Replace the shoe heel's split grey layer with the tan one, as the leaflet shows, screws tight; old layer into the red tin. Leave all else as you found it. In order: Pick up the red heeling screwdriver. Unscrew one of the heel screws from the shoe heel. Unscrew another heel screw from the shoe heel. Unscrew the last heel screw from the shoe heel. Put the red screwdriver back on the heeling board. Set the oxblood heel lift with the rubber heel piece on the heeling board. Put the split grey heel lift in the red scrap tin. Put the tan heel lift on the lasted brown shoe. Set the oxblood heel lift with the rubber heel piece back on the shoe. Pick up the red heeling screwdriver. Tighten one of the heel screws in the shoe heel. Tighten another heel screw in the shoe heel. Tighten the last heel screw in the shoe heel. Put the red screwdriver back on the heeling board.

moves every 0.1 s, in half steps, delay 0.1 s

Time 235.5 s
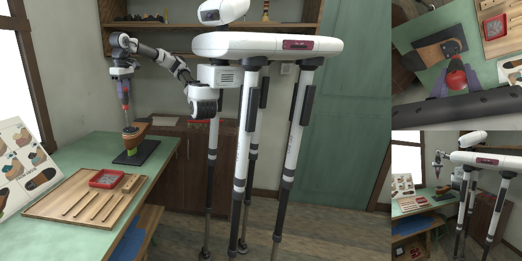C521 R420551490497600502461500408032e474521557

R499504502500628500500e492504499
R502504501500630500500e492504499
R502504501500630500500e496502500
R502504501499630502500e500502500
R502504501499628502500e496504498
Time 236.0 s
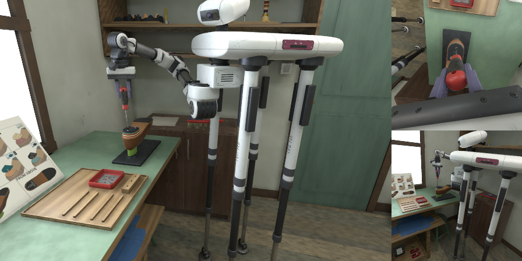C521 R420551491500600503400500495032e473520557

R502504501500628500500e499504502
R503504499500630500500e501502503
R503504499499630502500e503504503
R503504499501630503500e503506503
R501504498500628500500e504502502
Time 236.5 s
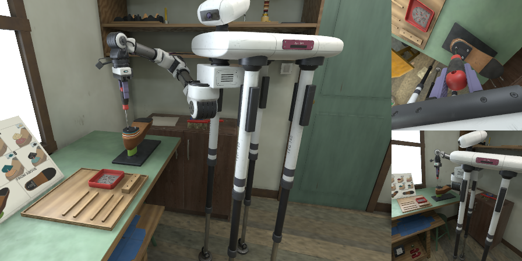C521 R421551491503600501452500588032e473521557

R499504497500628500500e505502502
R500504496502630501500e507500503
R502504496502630501500e505500502
R499504497501630503500e506504505
R499502497501628503500e504508506
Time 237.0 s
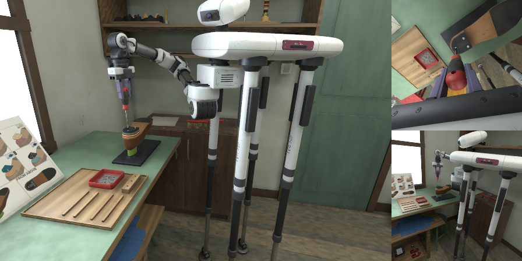C521 R421551490503600498558500582032e474520557

R499500497502630501500e500506504
R498498499500612500500e501502503
R500490500500530500500
R499484502500438500500
R499486502500384500500e480512496
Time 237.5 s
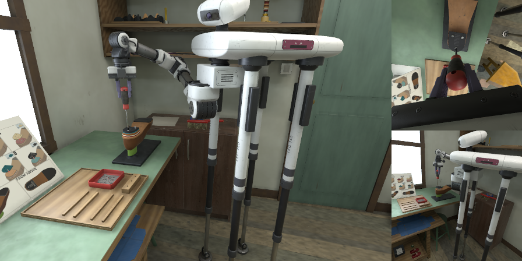C521 R421550490501600497597500526032e474522558

R499496502499372497500e495496496
R504498502500372500500e500492496
R501500503500372500500e495500498
R498500504500372500500e497496497
R497500503499372497500e499494497
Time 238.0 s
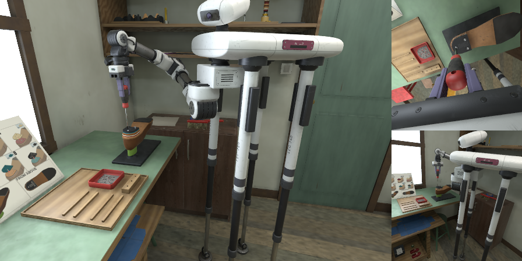C521 R421549491503600499521500598032e471524557

R499498502498370499500e499496497
R500500500498370499500e499496497
R498500499500372500500e499496497
R498500499500372500500e501494498
R497498501498372499500e503494499
